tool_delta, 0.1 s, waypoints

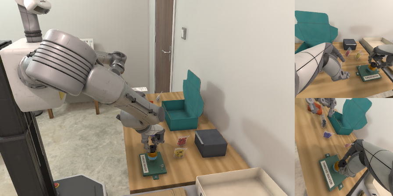R 15 540 667, 0 100 0, 69 0 72, 14, tips 15 30 134, 16 74 136, 7 47 80, -11 43 71. L -41 475 847, 16 78 -61, -97 0 -25, 24, tips 14 -23 134, 17 -79 135, 7 -47 80, -11 -44 71. Base. Camera 636, 0 42 91, 100 1 0

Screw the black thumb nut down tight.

R497502499499501500486t503526490i504472490m500500494r500500495 L501500500501501500499t500501500i500500500m500500500r500500499 B500500500
